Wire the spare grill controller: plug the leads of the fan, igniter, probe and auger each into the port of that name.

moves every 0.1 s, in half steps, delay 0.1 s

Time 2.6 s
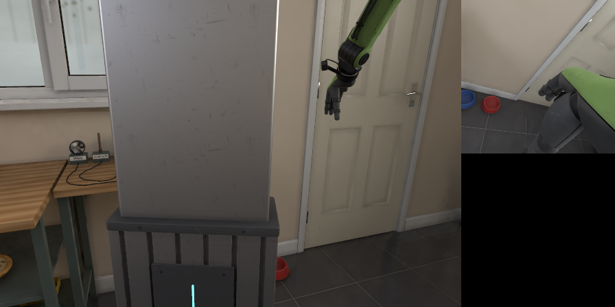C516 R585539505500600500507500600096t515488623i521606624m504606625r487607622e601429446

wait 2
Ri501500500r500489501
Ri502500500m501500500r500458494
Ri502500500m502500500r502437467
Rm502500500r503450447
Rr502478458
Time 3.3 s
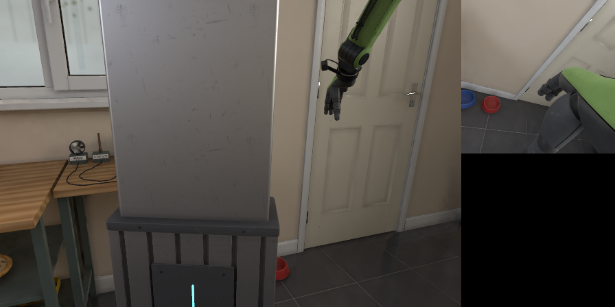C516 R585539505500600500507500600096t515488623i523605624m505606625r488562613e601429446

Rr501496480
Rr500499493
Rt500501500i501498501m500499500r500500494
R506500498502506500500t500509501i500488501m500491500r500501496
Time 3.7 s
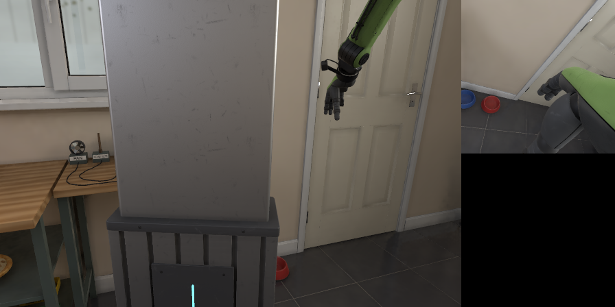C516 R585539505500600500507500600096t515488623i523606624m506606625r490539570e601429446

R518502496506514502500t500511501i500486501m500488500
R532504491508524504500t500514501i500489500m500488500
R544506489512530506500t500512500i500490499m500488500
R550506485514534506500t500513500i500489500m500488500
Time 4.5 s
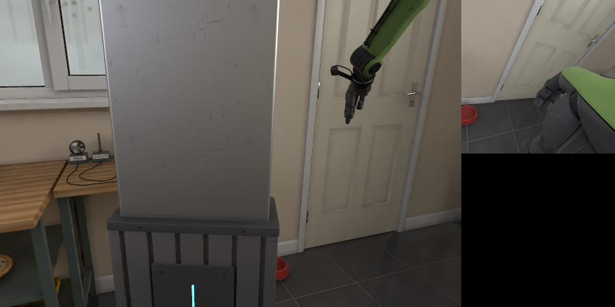C516 R599541501497599514541488590049t515515624i523577625m506580625r490540566e609438432

R545512469512536506500t500508500i500495500m500495500
R543512467512536504500t500503500i500497500m500495500
R541514463510536504500t500503500
R539516461510536504500t500502499i500497499m500497499
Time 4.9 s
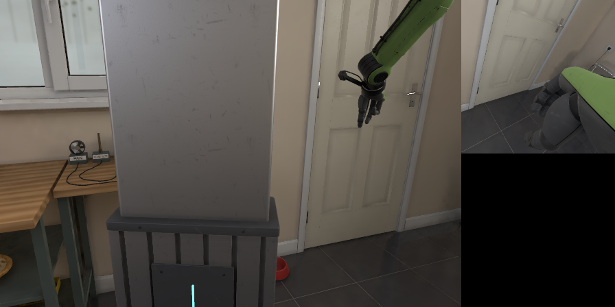C516 R609544495498597524564483575029t515525624i523568625m506570625r490540566e613446421

R539518457510536504500t501509498i500495499m500495498r500500497
R535518455510536504500t500501500i500501500m501500500r500499500
R533520451508536504500i500502501m500501501r500500501
R531520449508536504500m500502501
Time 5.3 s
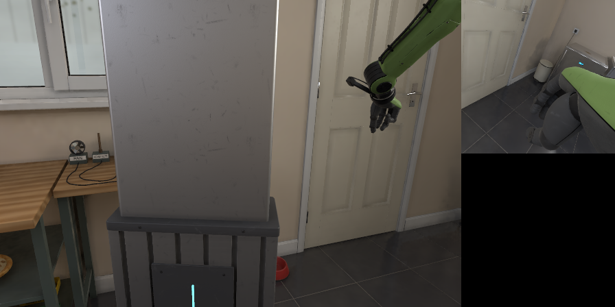C516 R617548487502595531582481554020t516530623i523564625m506565624r490540564e615455410

R527522447508536504500
R523522445508536504500
R521522442506536504500
R519524440506536502500
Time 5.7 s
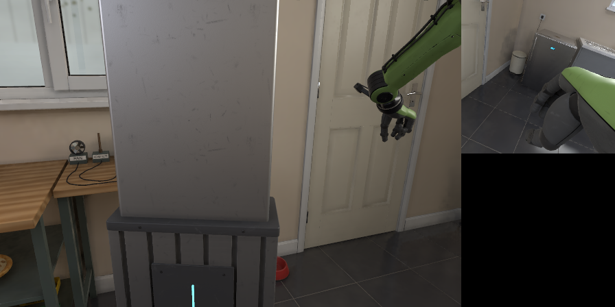C516 R624552476508593535594481529025t515527624i523567626m506567625r490540566e614463401

R515526440506536502500
R509528438506536504500
R507526436504536502500
R503528436504536502500
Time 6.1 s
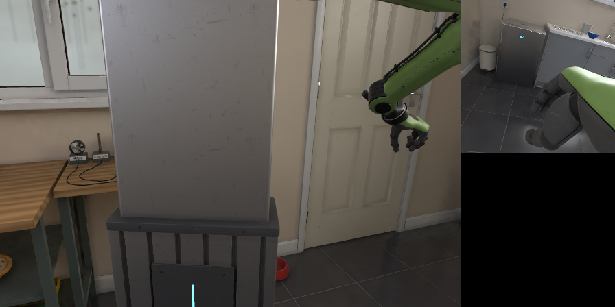C516 R627557465515592537598482505025t515527624i523567626m506567625r490540566e612471391

R497528436504536504500
R493528434504534502500
R490528432502534502500
R486528432500536502500
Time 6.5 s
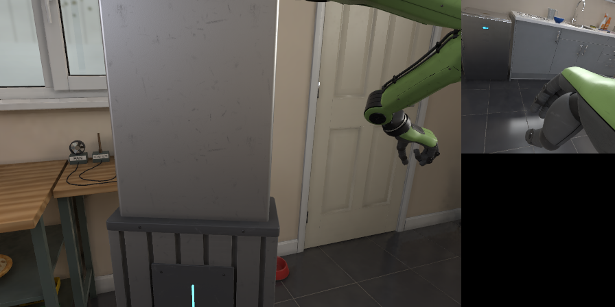C516 R627564449523591534596485476025t515527624i523567626m506567625r490540566e607480382

R481530434500536502500
R475528435500534502500
R473528435500534502500
R469528435498534502500
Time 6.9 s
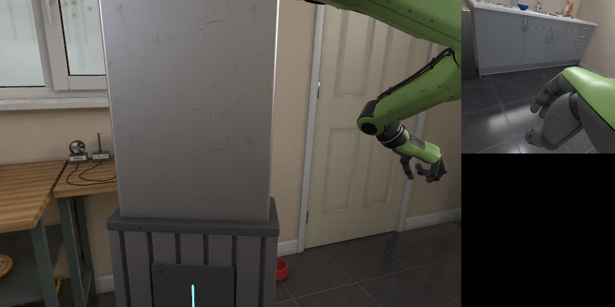C516 R624570435530591528587487452025t515527624i523567626m506567625r490540566e600489374

R465526435498534502500
R461524437498534502500
R457524437496532502500
R451524439494532502500
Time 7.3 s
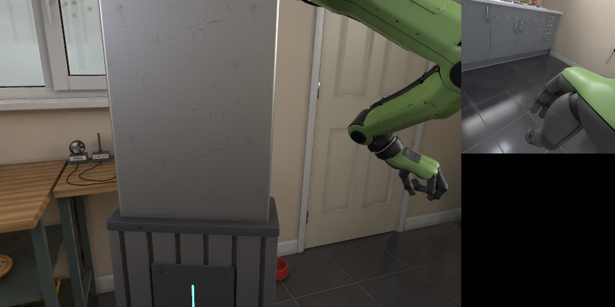C516 R617575420534592519572487432025t515527624i523567626m506567625r490540566e592497367

R447522441494532502500
R451518449496528502500
R457514459496524502500
R471510475496516502500
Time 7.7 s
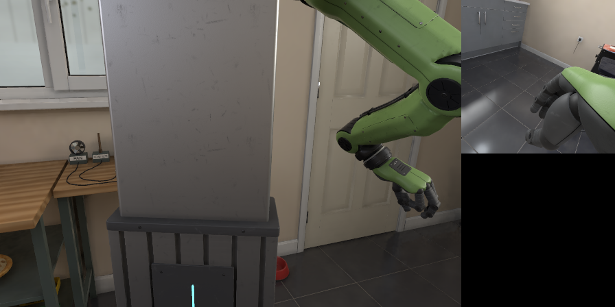C516 R606580408536593508555486418025t515527624i523567626m506567625r490540566e583504362

R488506490
hold
hold
hold
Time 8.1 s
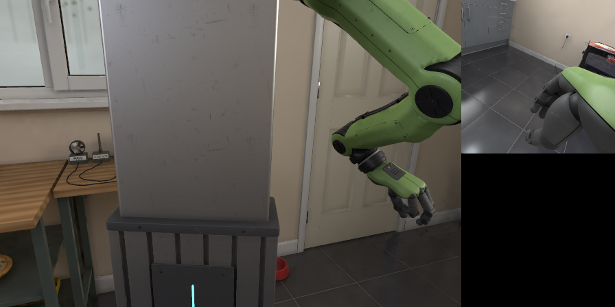C516 R603581404536593504549485414025t515527624i523567626m506567625r490540566e579506361

B501500502
B502500507
B504500514
B506500521
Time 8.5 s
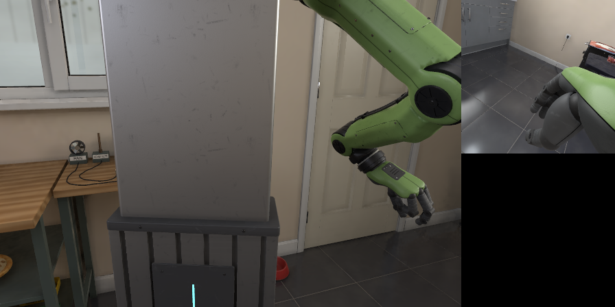C516 R602581405536593505550485415025t515527624i523567626m506567625r490540566e579506362

B508500528
R500498502 B509500535
B511500542
B513501547
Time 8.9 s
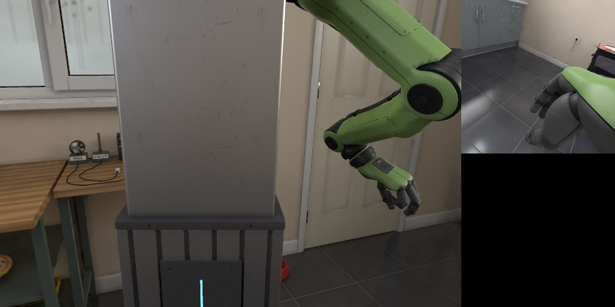C516 R601581417535593507557485419025t515527624i523567626m506567625r490540566e582506372

R500500502 B515501553
B517501558
R498500502 B518501563
B519501568
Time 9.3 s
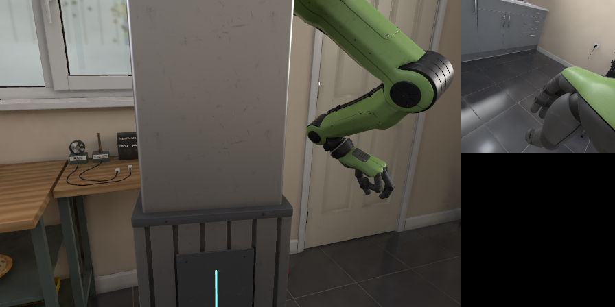C516 R596581441534593513569485429025t515527624i523567626m506567625r490540566e583506394

B521501572
B522502576
R498498502 B522502579
B523502581
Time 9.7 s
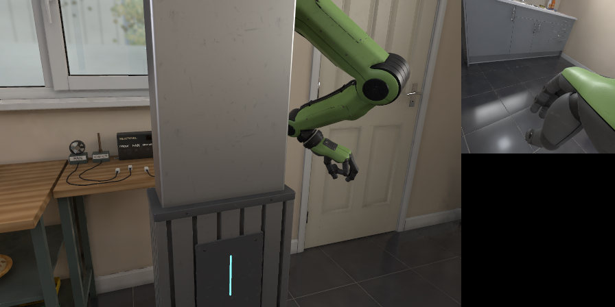C516 R585581468531593518580485442025t515527624i523567626m506567625r490540566e580506423

B524502582
R500500500 B524502585
B524502585
B525502586
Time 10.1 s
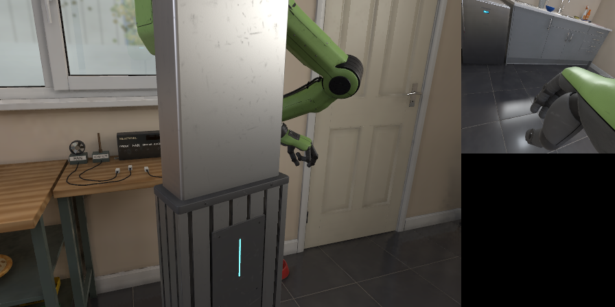C516 R559581503524593526593485467025t515527624i523567626m506567625r490540566e569506455

B525502586
B524502586
B523502584
B523502581
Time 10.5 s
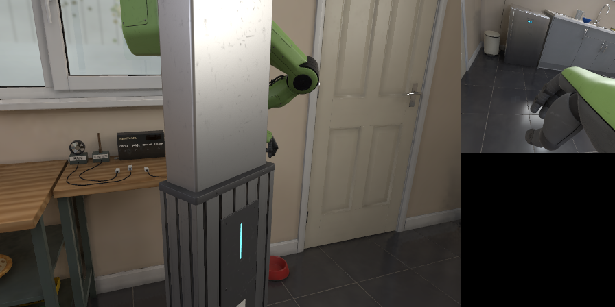C516 R527581529517593531598485491025t515527624i523567626m506567625r490540566e549507485

B523502579
B522502576
B521502572
B519502568
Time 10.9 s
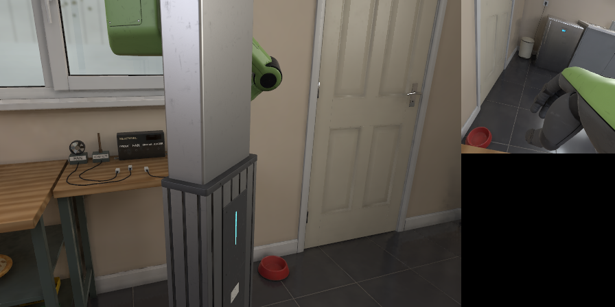C516 R493581544509593535598485515025t515527624i523567626m506567625r490540566e525507507

B518502564
B517502558
B515501553
B513501548
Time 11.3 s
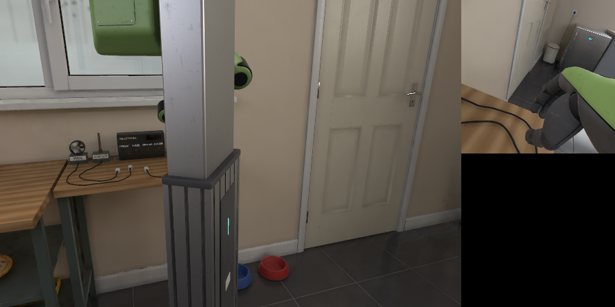C516 R466581550503593536594485532025t515527624i523567626m506567625r490540566e501507520

B512501543
R504498498 B511501536
B508501529
B506501523
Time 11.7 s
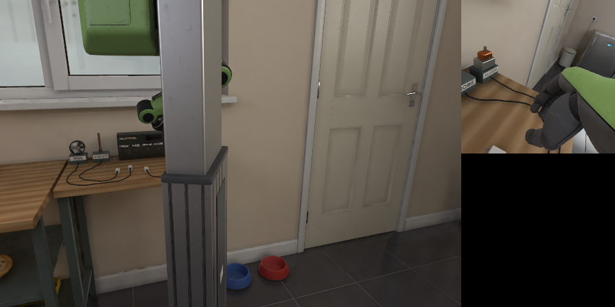C516 R443581551498593536588485545025t515527624i523567626m506567625r490540566e485506526

R502500500 B504501517
B502501510
R502500500
hold
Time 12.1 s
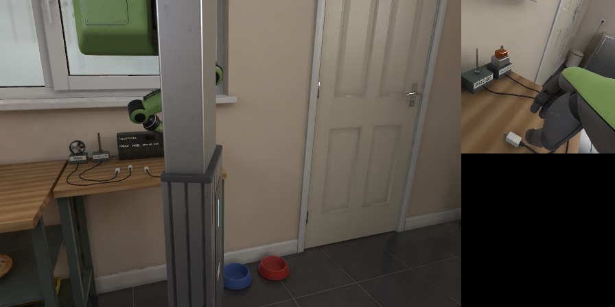C516 R435581551496593536586485549025t515527624i523567626m506567625r490540566e478506528

hold
hold
R500516506 B500500500
R502536514498502502500
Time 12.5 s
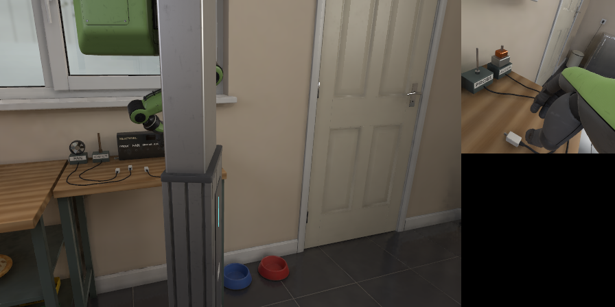C516 R435581551496593536586485550025t515527624i523567626m506567625r490540566e478506528

R502548518496504504500
R502554520496504506500
R502556520496504506500
R500556518496504506500
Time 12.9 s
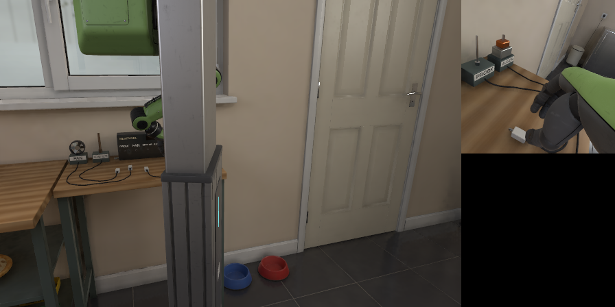C516 R436591555494594534587488548025t515527624i523567626m506567625r490540566e477509526

R500550512496502506500
R500542506496502506500
R500526502
R500512500
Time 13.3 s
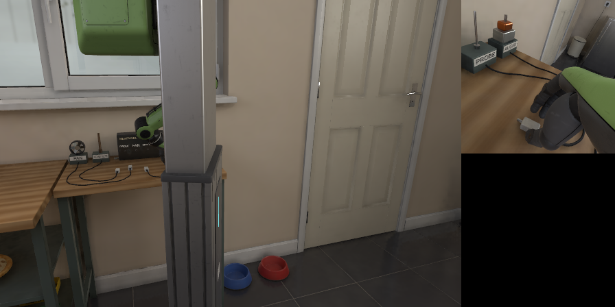C516 R436601558491595531588493546025t515527624i523567626m506567625r490540566e474514523

R500504500500500500500
hold
hold
Rt500505500i500494500m500495500
hold
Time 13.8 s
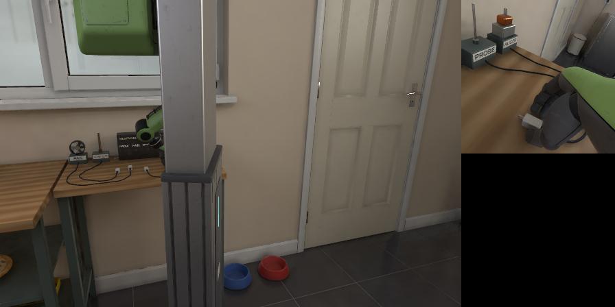C516 R436603558490595530589494546025t515527624i523567626m506567625r490540566e474514522

Rt500505500i500494500
Rt500504500i500494499m500495500
Rt500504500i500494499m500495500
Rt500499500i500499500
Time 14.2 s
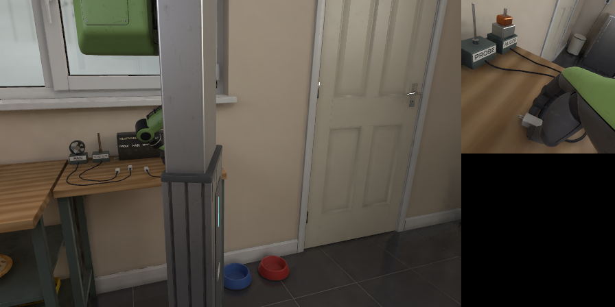C516 R436603558491595530589494546015t515532624i524560626m506562625r490540566e474514522

Rm500495500
Rt500503499i500498499m500499500
Rt501512497i499494498m500498498r500500498
Rt501518494i499492497m499495497r500500497
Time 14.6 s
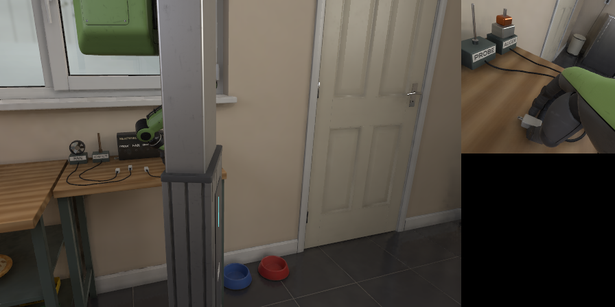C516 R436603558491595531589494546013t515530625i524559626m507558625r490540566e474514522

Rt502521493i498490497m499492496r500500497
Rt502516495i498491497m499493497r500500497
Rt503517495i498490497m500492497r500500497
Rt502515495i498491497r500500497
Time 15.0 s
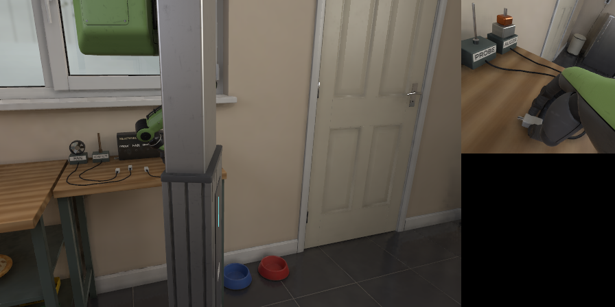C516 R436603558490595530589494546010t514534624i524558626m506559625r490540563e474514522

Rt502513497i499492498m500494498r500500497
Rt502513496r500501497
R496496502r500501497
R490490502t502515495i498492497m499493497
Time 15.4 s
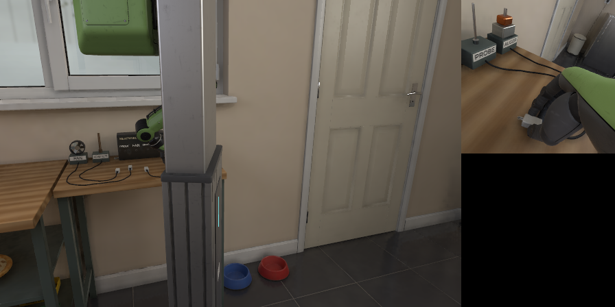C516 R436603558490595530589494546010t515533624i524558626m507559625r490541559e474514522

R478478504504498498500t502513496i498493497m499494497r500501498
R464466507504498496500
R442466511506502496500r500501499
R416476518506508498500r500501499
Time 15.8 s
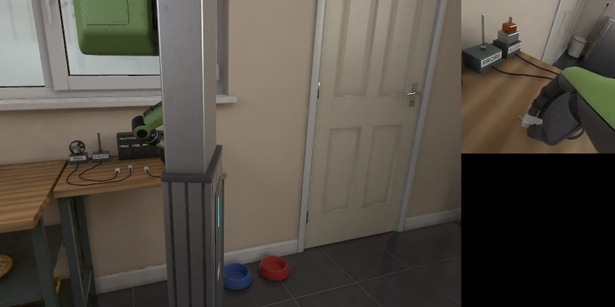C516 R431599559492594532588492547010t515533624i524558626m506559625r490542556e472514524

R400486522504510500500
R397492524500512502500
R397494524498512504500
R399494524498512506500
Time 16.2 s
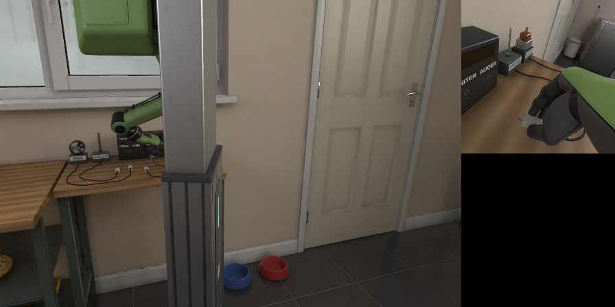C516 R412595563494594535591491540010t515533624i524558626m506559625r490543555e456521524

R404494522496512506500
R414496520496510506500t502514495i498492497
R430496516496508506500t502513496
R450496511498506506500
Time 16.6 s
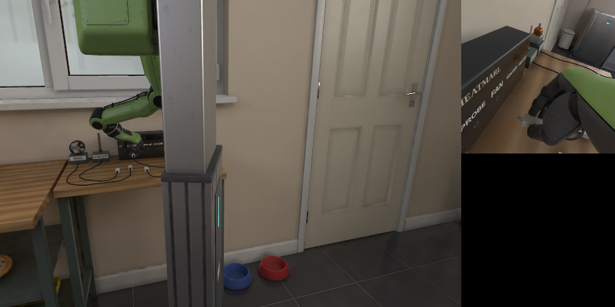C516 R392594568493594533594495532010t515533624i524558626m506559625r490543555e436525524

R470498507
R486500502500500502500
R496500500500500502500
hold
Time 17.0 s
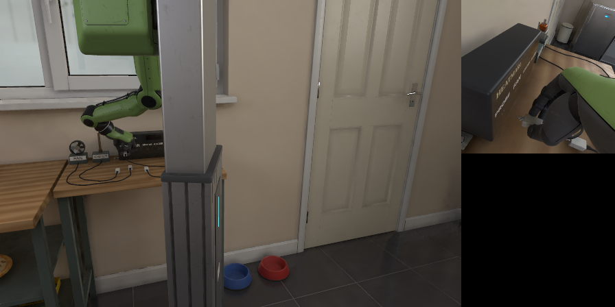C516 R384594570491595532595499530010t515533624i523558625m506559625r490543555e428525524

hold
R494500512
R491498524500498498500
R491498526
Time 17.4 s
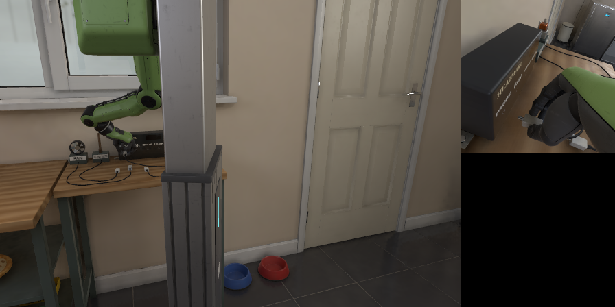C516 R384594571491594532595499530010t515533624i523558625m506559625r490543555e428525524

R492500520
R494500514500500500500
R496498510
R498498508
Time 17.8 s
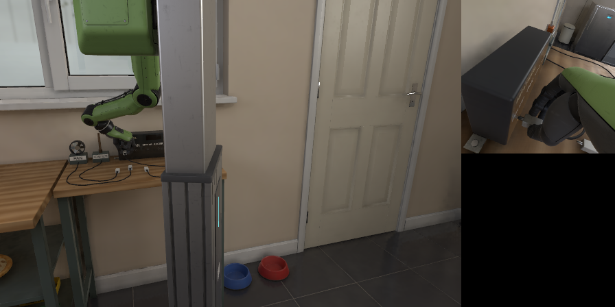C516 R382594575492595531595499530010t515533624i523558625m506559625r490543555e425524525

R496500506m500495498
R496500506t503515495m500494497
R496500504t503517494i499491497m500493497
Rt504519494i499490497m499492497
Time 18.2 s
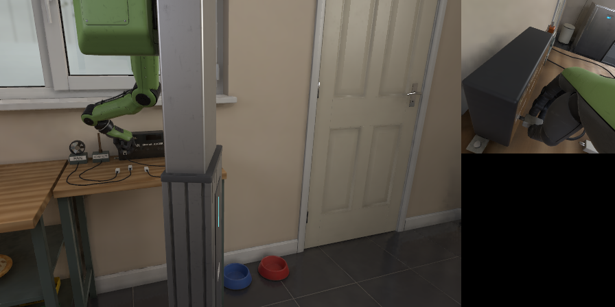C516 R382594576492595531595498530010t514533624i523558625m506559625r490543555e424524525

hold
R496500504t504522492i498488496m499490496
R494500506t505529487i497484493m500486493
R492500508500500502500t505530487
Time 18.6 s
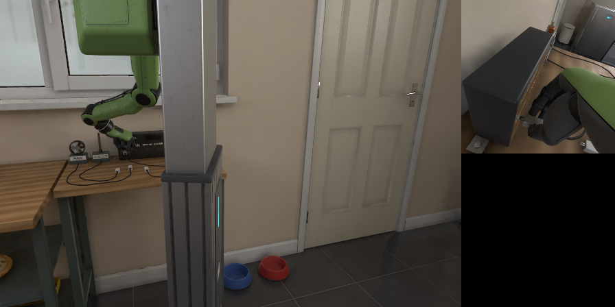C516 R382594576492595531595498530010t514534624i524558626m506559625r490543555e424524525

R488500512i497483493m499486493
R486500516
R486500518
R486500520t506530487
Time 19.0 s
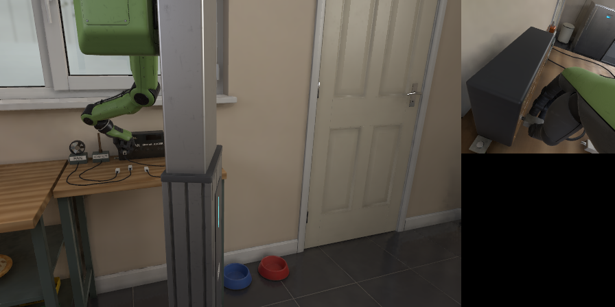C516 R381594577492595531596499530009t513535624i523559626m505558625r490543555e422523526

R486502520500498504500
R488502516
R488502516
R488502514
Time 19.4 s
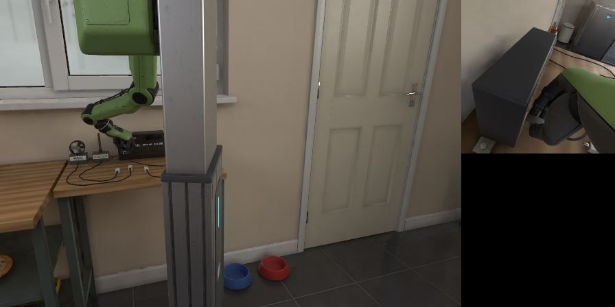C516 R381594578492595531595499530009t513535624i522559626m505559625r490543555e421523526

R494502508502498502500
R500500502
R502500498502500500500
R504500494t505530486i498483493
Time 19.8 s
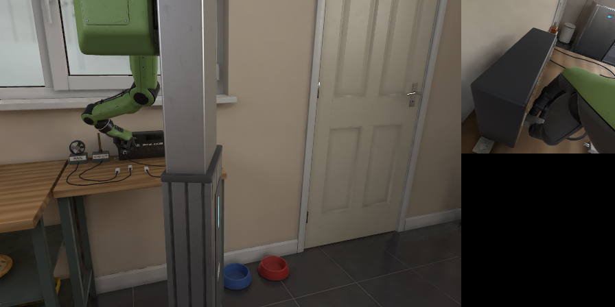C516 R381594578491595531595499530009t513535624i523559626m505559625r490543555e422523526

R504500492
Rt503527488i498485494m500487494
Rt503529488i498484494
Rt503530486i497483493m500486493
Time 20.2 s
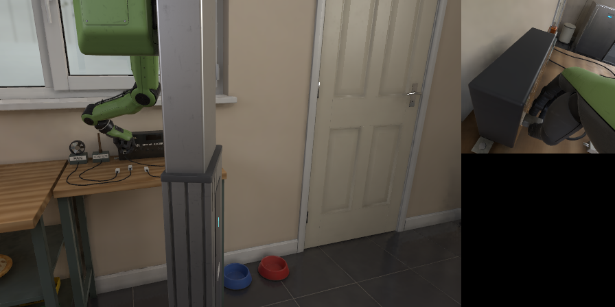C516 R381594578491594532595499530009t514535624i523559626m505559625r490543555e423523526

R502500496t502523491i498487495m500489495
R500500500t501508498i499496499m500496499
R498500504t500499500i500501500m499501500
Rt500498500i499502500m499502500
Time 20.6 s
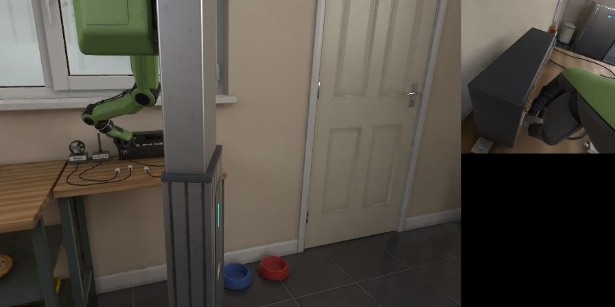C516 R381594578491594532595499530010t514534624i524559626m507559625r490543555e423523526

R498498500t500497500i499503500m499503500
R500490496500500498500t501496500i500504500m500504500
R504478492502500496500t501494500i500507500m500507500r500498504
R512466480504498496500t501496500i500505500m501504500r500499505
